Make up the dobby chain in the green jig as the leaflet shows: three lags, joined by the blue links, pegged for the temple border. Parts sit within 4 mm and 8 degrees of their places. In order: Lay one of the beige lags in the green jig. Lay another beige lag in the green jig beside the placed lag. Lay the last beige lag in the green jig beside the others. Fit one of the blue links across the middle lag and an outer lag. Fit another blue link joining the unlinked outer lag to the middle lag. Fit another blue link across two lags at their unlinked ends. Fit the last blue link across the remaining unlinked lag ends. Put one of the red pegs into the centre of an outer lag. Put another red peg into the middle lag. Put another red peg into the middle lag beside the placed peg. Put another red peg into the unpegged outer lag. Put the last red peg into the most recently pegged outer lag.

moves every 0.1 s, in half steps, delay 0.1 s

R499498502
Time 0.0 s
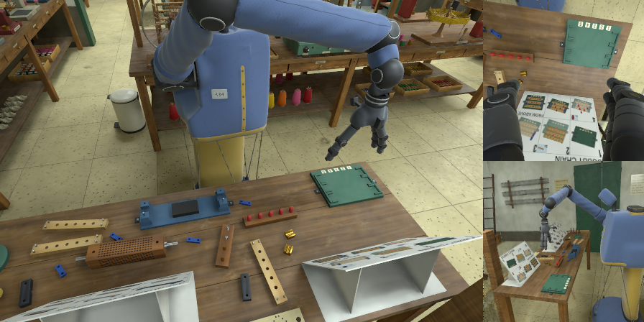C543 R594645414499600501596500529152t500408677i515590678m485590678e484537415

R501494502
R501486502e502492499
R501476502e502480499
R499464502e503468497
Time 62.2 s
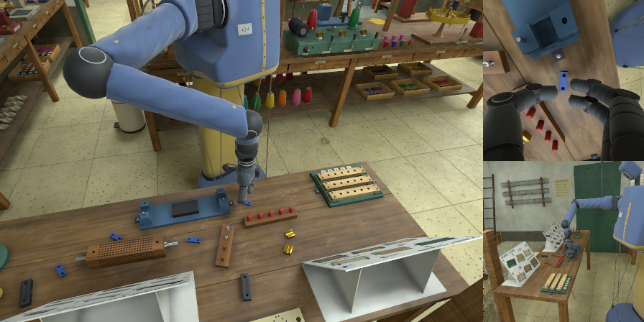C543 R506710420500600500522500598018t500479658i515519660m485520660e410575406

R503540505
R503540503e514518496
R501532502
R501520502
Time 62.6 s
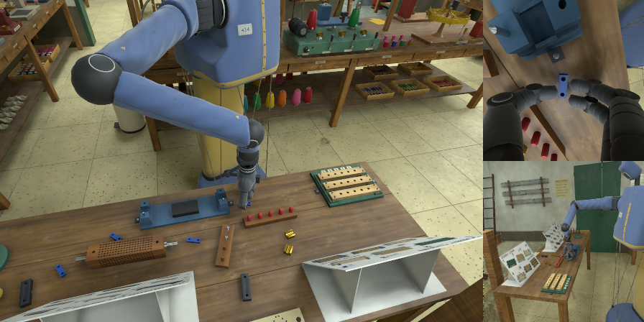C543 R506719420499600500523500597018t500479658i515519660m485520660e414579405

R501508504
hold
hold
Rt500504500i500495499m500496500
Rt500505500m500495500
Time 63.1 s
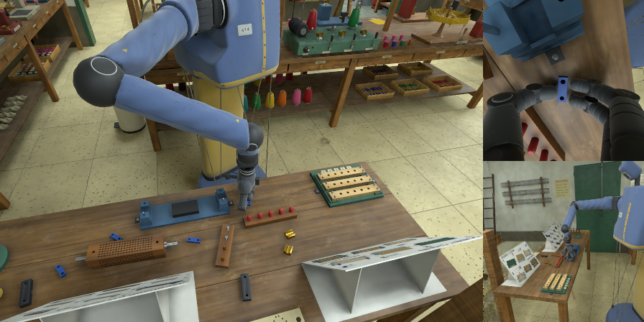C543 R506721421500600500523500597018t500479658i515519660m485520660e415580405

Ri500495500
Rt500504500i500495500m500495500
Rt500499500i500500499m500499500
Rt500501498i500499498m500499499
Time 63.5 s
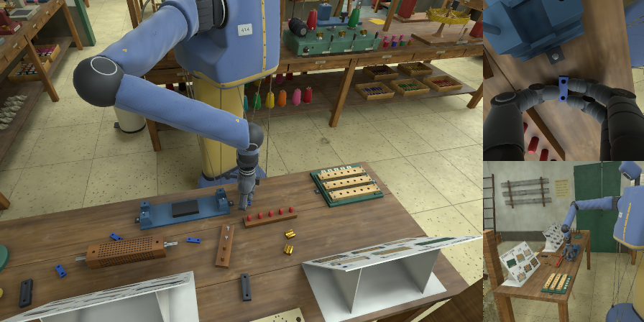C543 R506721420500600500523500597009t500483659i515515660m485515660e415580405

R499498502t500502498
R499488502t500503498i500498499m500498499
R501474502t500503499i500497500
R501460502t500504498
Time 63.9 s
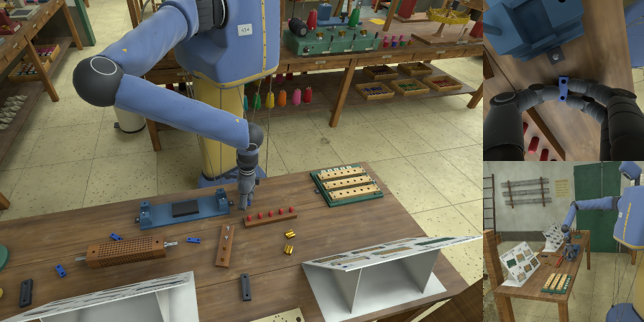C543 R506720420500600500523500597009t500483658i515515659m485515659e414580405

R501456504i500496499m500497499
R499462504t500505498i500495498
R499474502
R499486502
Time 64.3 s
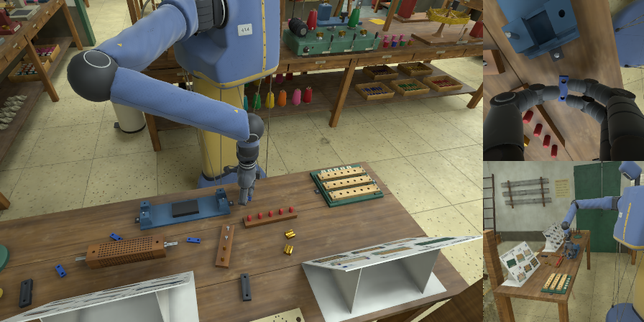C543 R506712421500600500523500597009t500483658i515514660m485515660e412577405

hold
R501496502
hold
R501494502
R507476504
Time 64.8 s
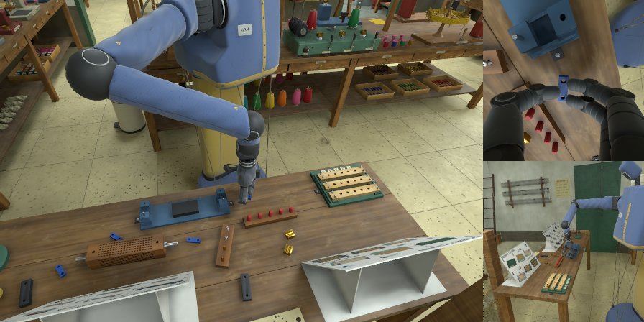C543 R506711420500600500523500597008t500483659i515514660m485515660e412576405

R519456506500504500500
R547444510500512500500e539472489
R574444516500518500500e567468481
R599452520500522500500
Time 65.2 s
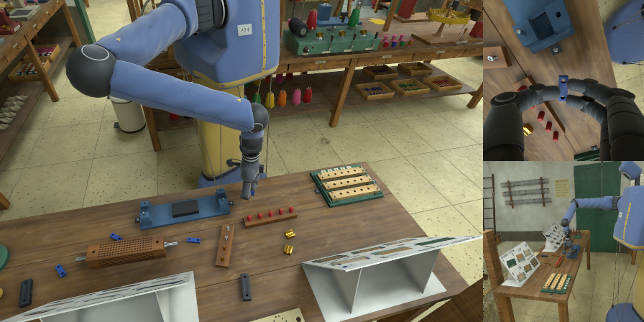C543 R511703421500600500527500596008t500483659i515514660m485515660e415573404

R609462521500524500500
R611474521500526500500
R611480521500526500500e609496485
R610484523500526500500e612496490
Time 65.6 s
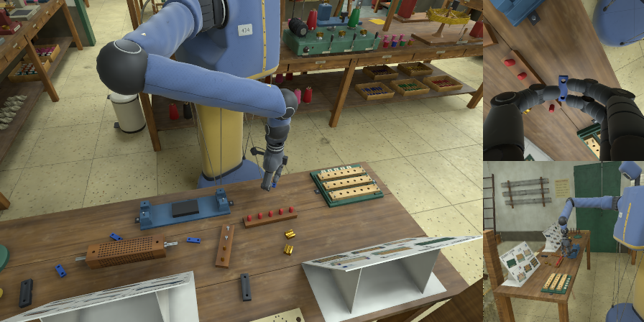C543 R532696425500600500543500590008t500484659i515514660m485515660e437569400

R612488524500524500500e611500494
R613490522501526498500e607502499
R614492522499526498500
R613498522499526498500
